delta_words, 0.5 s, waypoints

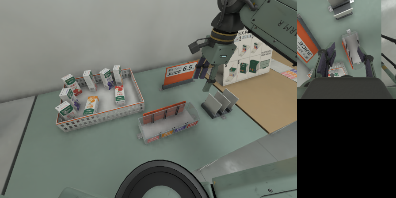R 204 283 348, 0 100 0, 4 0 -100, 64. Base. Head 15 48. Camera 1323, 0 74 67, 100 0 0

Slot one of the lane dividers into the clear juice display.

R right 60 down 49 away 11 cw 40 close 22 B500500500 E500499
